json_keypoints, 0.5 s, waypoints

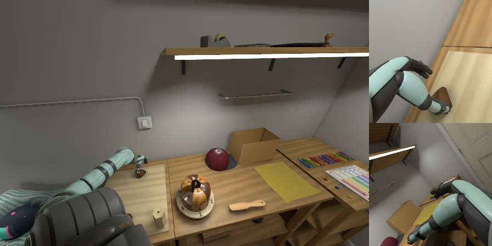R 318 -273 1076, 49 87 -2, 87 -49 6, 81, tips 13 -10 103, 18 89 104, 3 90 105. L 247 663 913, -2 -2 -100, -86 -51 3, 66, tips 13 0 105, 18 -79 105, 4 -79 106. Base. Head 46 28. Camera 61 67 1539, 60 64 -48, 72 -69 -1
{"right": {"points": [259.4, -377.3, 1078.5, 274.6, -248.2, 1072.8, 362.1, -297.4, 1079.3], "thumb": [12.6, -10.4, 103.3], "index": [17.8, 89.0, 104.3], "middle": [3.4, 89.7, 105.3]}, "left": {"points": [249.0, 665.9, 1033.0, 209.7, 641.5, 914.2, 283.7, 685.3, 911.9], "thumb": [13.0, -0.1, 104.5], "index": [18.0, -78.5, 105.2], "middle": [3.6, -78.9, 105.7]}, "base": [0.0, 0.0, 0.000], "head": [0.809, 0.489]}

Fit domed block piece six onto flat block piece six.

{"right": {"points": [259.6, -377.3, 1078.2, 274.8, -248.2, 1072.8, 362.3, -297.5, 1079.1]}, "left": {"points": [235.1, 715.1, 1004.3, 202.2, 679.6, 886.5, 259.8, 742.3, 882.4], "thumb": [13.1, 0.2, 104.5], "index": [18.3, -78.3, 106.0]}, "base": [-0.4, -0.1, -0.001], "head": [0.796, 0.485]}
